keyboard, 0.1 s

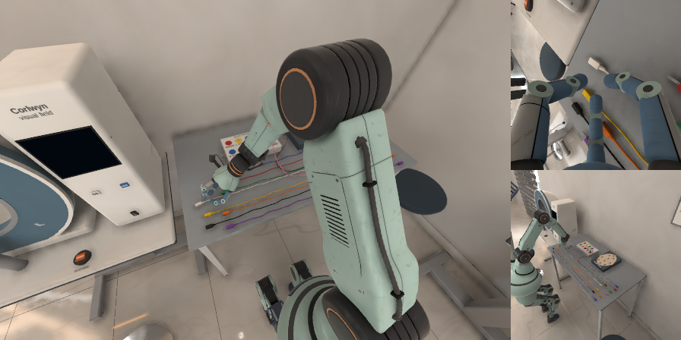R -170 579 327, -66 71 -25, 66 70 26, 24, tips 0 -20 147, 18 10 146, -17 10 146. Base. Head -22 52. Camera 629, 0 79 62, 100 0 0

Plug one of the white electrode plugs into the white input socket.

> a5 f2 q1
